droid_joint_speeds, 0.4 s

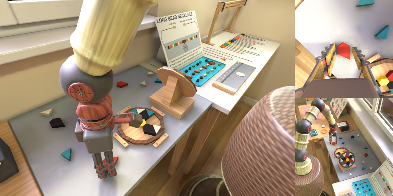R joints -69 31 31 90 0 27 -10, 235 529 788, 0 1 -100, 98 -19 0, 48. Torso joints 223. Camera 7 527 1202, 69 -33 -64, -39 -92 5

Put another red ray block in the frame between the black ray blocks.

[0.00, 0.00, 0.00, 0.00, 0.00, 0.00, 0.00, 0.75, 0.000]
